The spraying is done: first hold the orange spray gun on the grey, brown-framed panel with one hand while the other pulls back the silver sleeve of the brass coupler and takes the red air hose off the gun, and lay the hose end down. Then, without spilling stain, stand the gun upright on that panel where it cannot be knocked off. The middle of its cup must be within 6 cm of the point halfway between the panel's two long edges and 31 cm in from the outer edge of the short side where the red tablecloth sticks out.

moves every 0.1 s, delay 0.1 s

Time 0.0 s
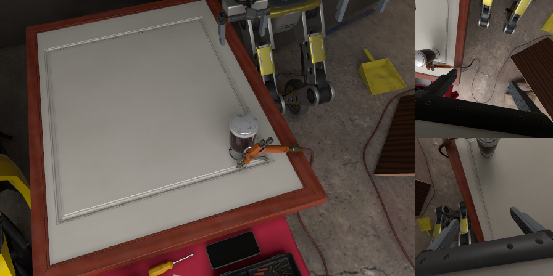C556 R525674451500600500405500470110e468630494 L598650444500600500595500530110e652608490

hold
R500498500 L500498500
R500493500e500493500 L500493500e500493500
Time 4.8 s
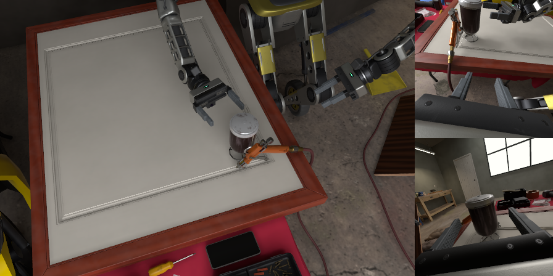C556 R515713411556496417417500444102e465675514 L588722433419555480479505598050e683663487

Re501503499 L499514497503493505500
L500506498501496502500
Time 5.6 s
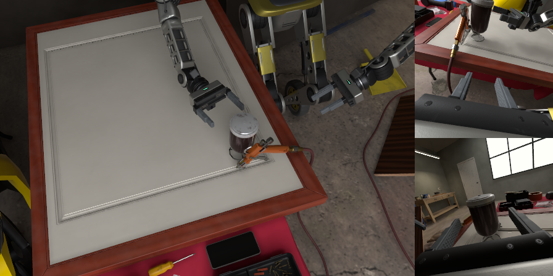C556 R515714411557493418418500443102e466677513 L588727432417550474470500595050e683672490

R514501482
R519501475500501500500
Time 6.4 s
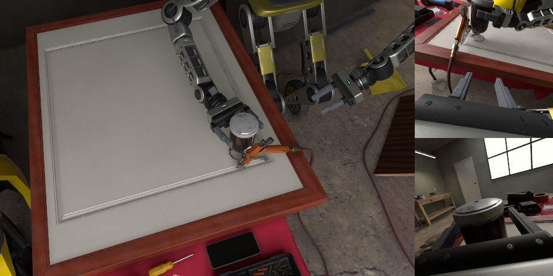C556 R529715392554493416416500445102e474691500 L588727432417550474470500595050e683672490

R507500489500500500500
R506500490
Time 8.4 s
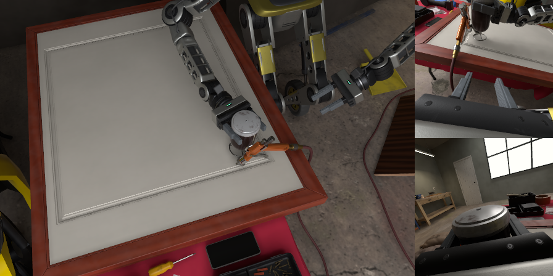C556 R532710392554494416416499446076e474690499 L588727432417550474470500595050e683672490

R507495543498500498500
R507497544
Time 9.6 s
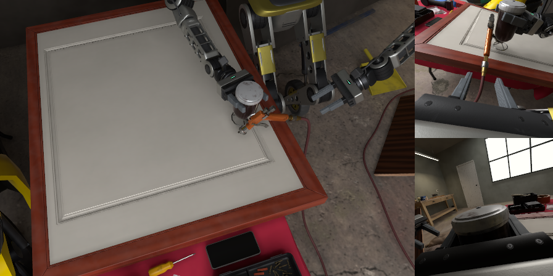C556 R536709418553490416416499446075e475692525 L588727432417550474470500595050e683672490

hold
hold
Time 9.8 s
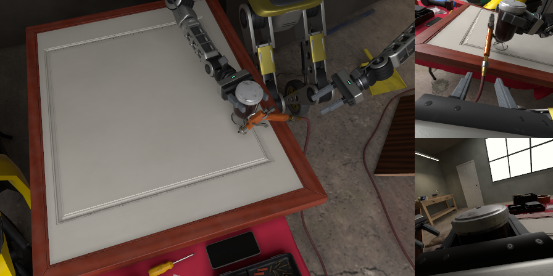C556 R536709418553490416416499446075e475692526 L588727432417550474470500595050e683672490

hold
hold
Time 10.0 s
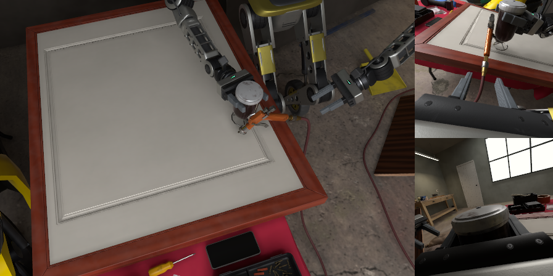C556 R536709418553490416416499446075e475692526 L588727432417550474470500595050e683672490

hold
hold
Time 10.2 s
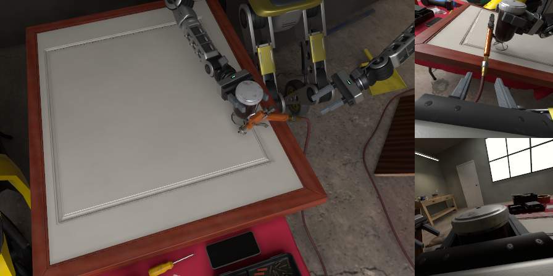C556 R536709418553490416416499446075e475692526 L588727432417550474470500595050e683672490

R500503500499500498500 L494504498
R500508500497500497500 L487510495500499500500
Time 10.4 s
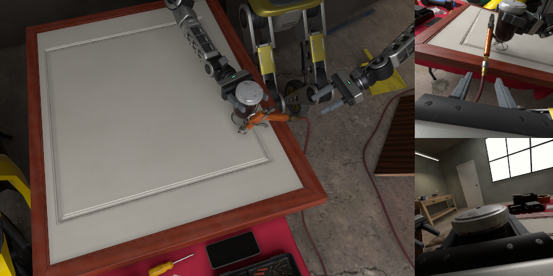C556 R536709418553490416416499446075e475692526 L588728431417550474470500595050e683672490

R500511500497500497500 L478516493
R501509500497499497500 L474518492500498500500
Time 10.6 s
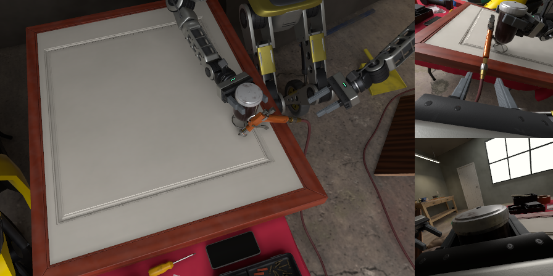C556 R536712418553487416415499447075e476694525 L584730430418550473469500595050e680673489

L475517493500498500500
R500507500 L480515493
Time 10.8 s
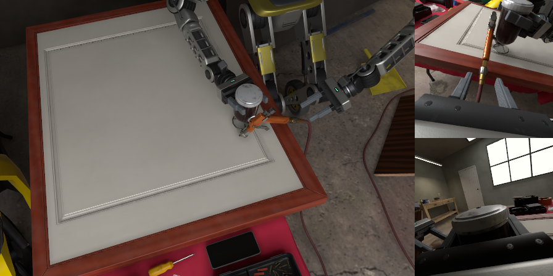C556 R536712418554484417416499446075e476695524 L578734429418550473468500595050e675677487

L484511493
L485509494
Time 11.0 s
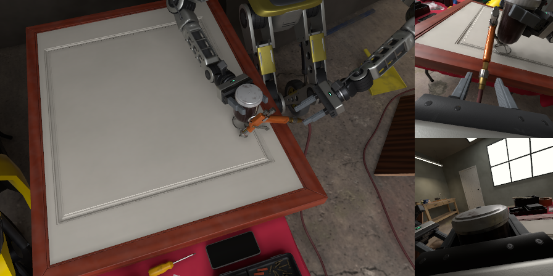C556 R536712418554484417416499446075e476695524 L574737427418550472468500595050e670679485

L486508495
L488508497
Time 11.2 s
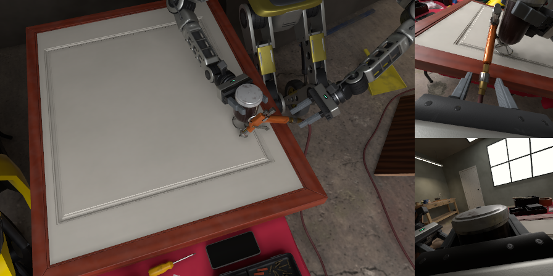C556 R536712418554484417416499446075e476695524 L571739426418550472468500595050e666681485

L494504498
L498502499
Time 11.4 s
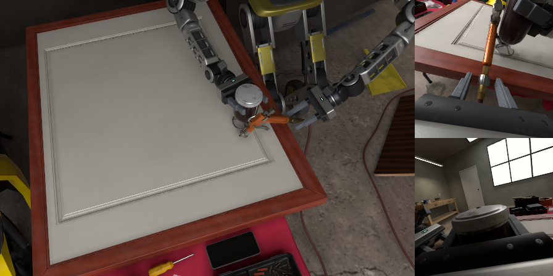C556 R536712418554484417416499446075e476695524 L569740425418550472468500595050e663683484

hold
L500500500500500500460
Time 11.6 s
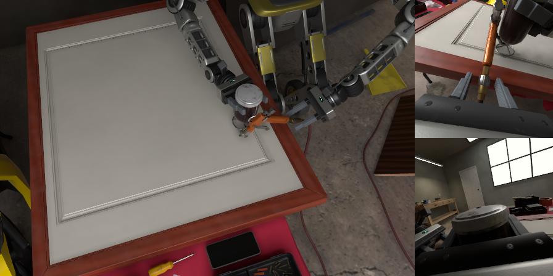C556 R536712418554484417416499446075e476695524 L569741425418550472468500595050e663683484

L500500500500500500460
L500500499500500500471
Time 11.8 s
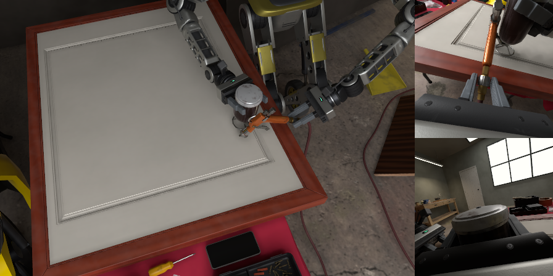C556 R536711418554484417416499446075e476695524 L569740425418550472468500595023e663683484

hold
hold
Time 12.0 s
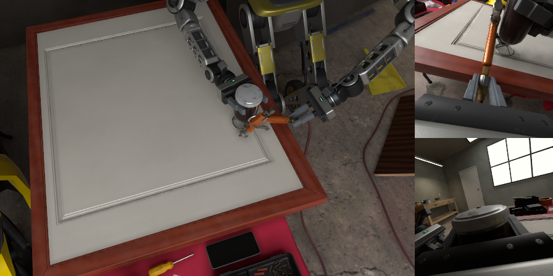C556 R536711418554484417416499446075e476695524 L569740425418550472468500595022e663683484

hold
hold
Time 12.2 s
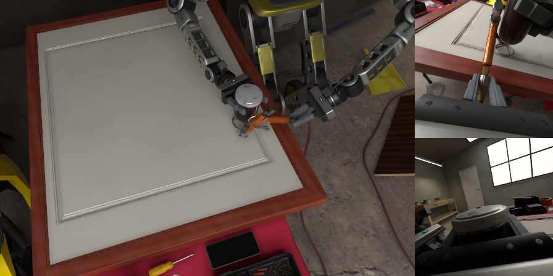C556 R536711418554484417416499446075e476695524 L569740425418550472468500595022e662683484

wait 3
L500501499
hold
hold
L504503500
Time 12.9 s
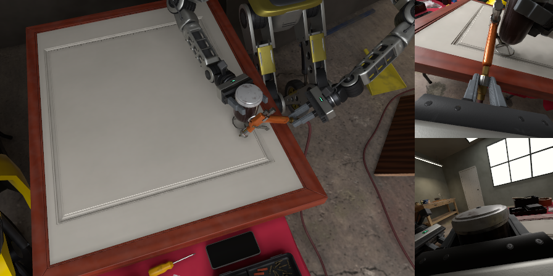C556 R536712418553484417416499446075e476695524 L569740425418550472468500595022e662683484

L507505501
L511506502
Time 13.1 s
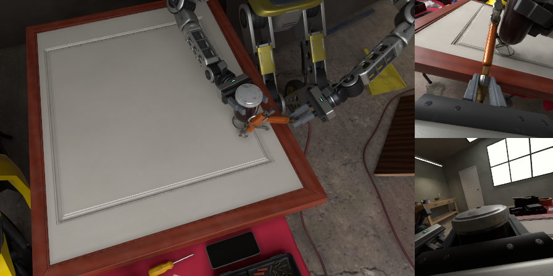C556 R536712418554484417416499446075e476695524 L569741425418550472468500595022e663684485

R499508500 L514508503
L516510504
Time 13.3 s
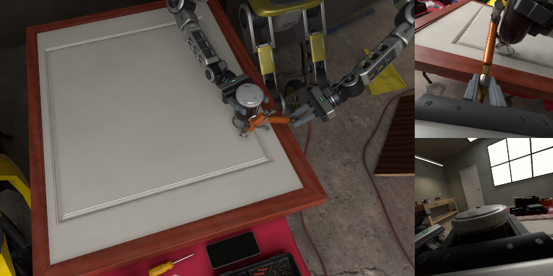C556 R536711418554484417416498446075e476695524 L570741426417549472468500595022e663684485

L520512505
L522514505501500498500
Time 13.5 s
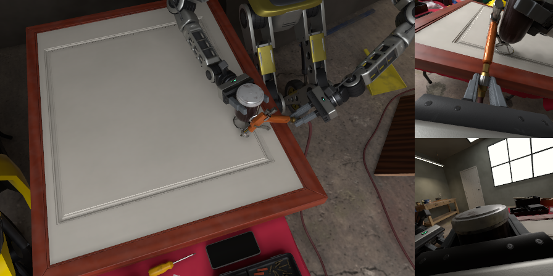C556 R537712418554483418416499445075e476695524 L571742426417548471467500595022e665685486

L513506504
L507504503
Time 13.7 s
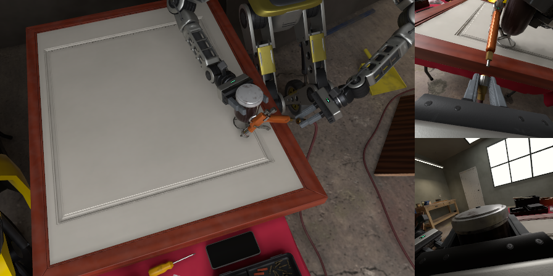C556 R536712418554483417416500446075e476695524 L576745427418550472467500594022e668687488

hold
hold
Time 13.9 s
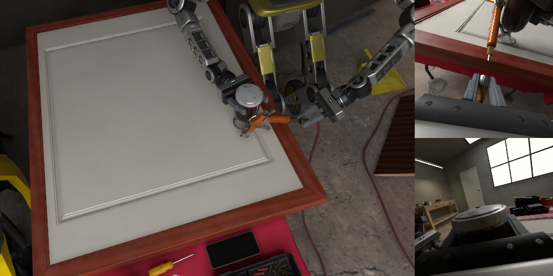C556 R536712418554483417416500446075e476695524 L578746428418550472467500595022e670687489

hold
hold
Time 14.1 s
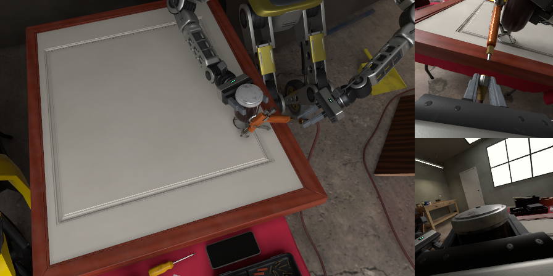C556 R536712418554483417416500446075e476695524 L578746428418550472467500595022e670687489

R499502500
R498496500 L500499500
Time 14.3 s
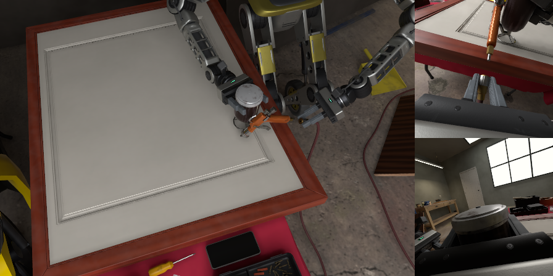C556 R536712418554483417416500446075e476695524 L578746428418550472467500595022e669687489

R495488499501502501500 L499491500
R491480497500503500500 L497481499
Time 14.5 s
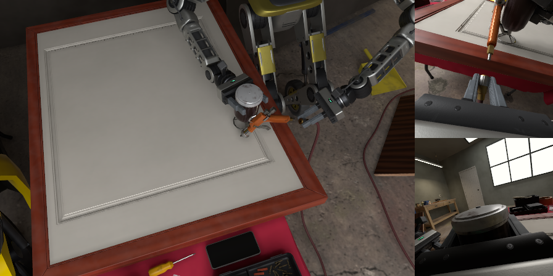C556 R536711418553484417416500446075e476695524 L578746428418550472467500595022e670687489

R482484493499506500500 L491470498500500499500
R471492489499509500500 L483466497501500497500
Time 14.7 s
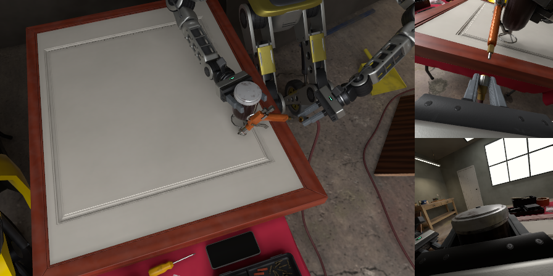C556 R534708417552485416415500448075e476694526 L577742428418550472467500594022e671684488

R465496488499510499500 L468476495502501493500
R465497488500510499500 L456491494503501490500
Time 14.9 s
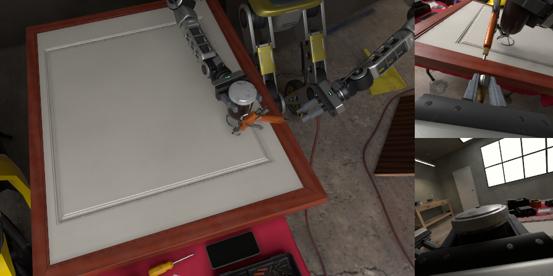C556 R526706414544485412411499455075e476694528 L573733427420553472467500595022e666671481

R465498487500510499500 L451501494504501489500
R465498488499511499500 L453505493504501489500
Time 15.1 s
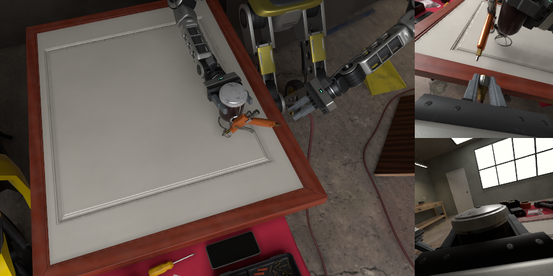C556 R520706412540485409408500460075e477695528 L565733426423558474469500595022e659668478

R466498488499511499500 L460506494503501490500
R466498488500510500500 L468507496502500492500
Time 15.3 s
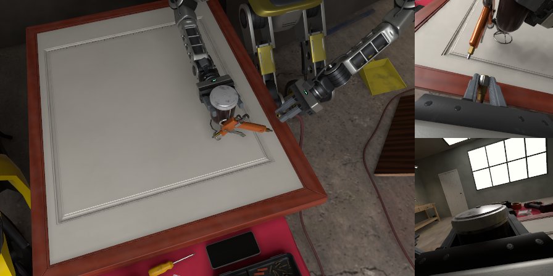C556 R513706410532485407405500467075e478696529 L555734424427565477469499595022e646664475

R465497488500510500500 L480511497501500495500
R465498489500511499500 L489516499
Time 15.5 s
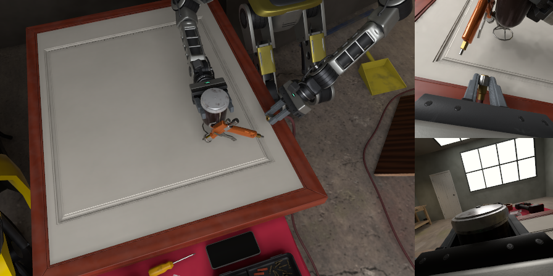C556 R505706407525485404403500475075e480698529 L547735423431569478470500595022e635663475

R466499489499511499500 L496517499e492522506
R465498488499510500500 L497515500e496521506
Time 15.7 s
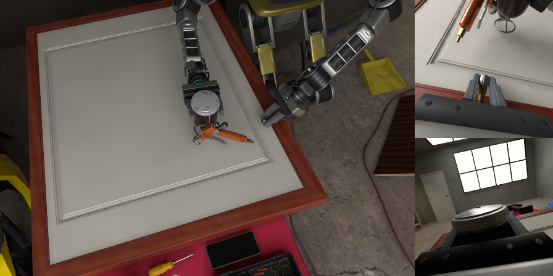C556 R498706404517485403402500483075e482700529 L545738423433571479470500595022e630666476

R465498488500510500500 L499510500
R465497489500510499500 L499504500500500501538
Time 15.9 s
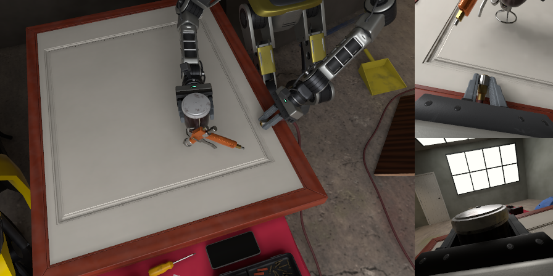C556 R490706402510485402400500490075e483703527 L544742423433571479470500595023e629671477

R465498489500511499500
R465499489499511500500
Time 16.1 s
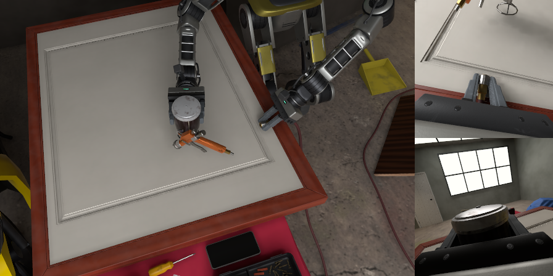C556 R483706399502485401400500498075e485705525 L544743423433571479470500595022e629672478

R466498489499510500500 L501500500
R467498490500510499500 L501498500
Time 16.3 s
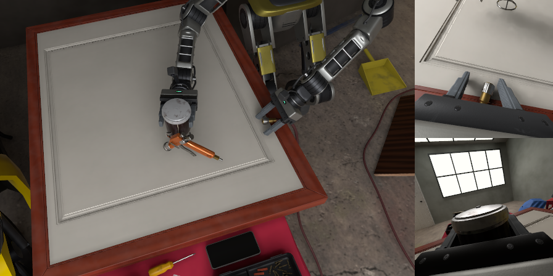C556 R475706397494485401400499506075e487707522 L544743423432571479470500595061e629672478

R470498491500509499500 L503492501
R476500493499507500500 L505483501
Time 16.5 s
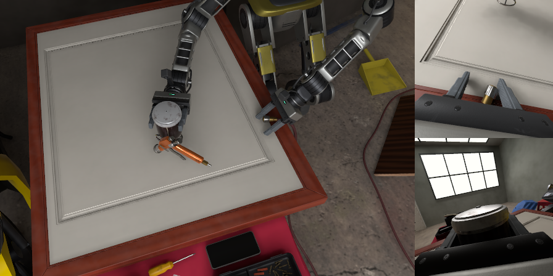C556 R468706394487485402401500513075e489709519 L544743423432571479470500595061e629672478

R484502495499505500500 L510472502
R491505497500503500500 L516465503
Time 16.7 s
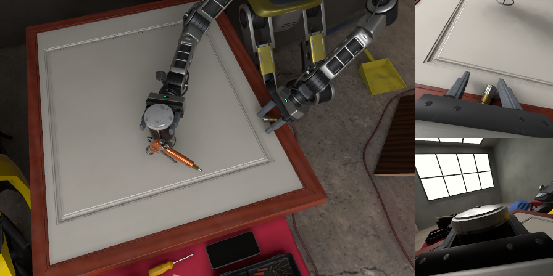C556 R462707393481485403402500519075e490710516 L545739423432571479470500595061e632669476

R496507499 L527466502
R499508500 L536471502500500500500
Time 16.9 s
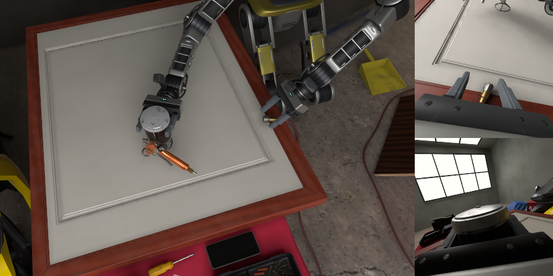C556 R460708392479485403402500521075e491711514 L548732423432571479470500595061e637661474

R500508500 L539476501
R501506500 L536480500
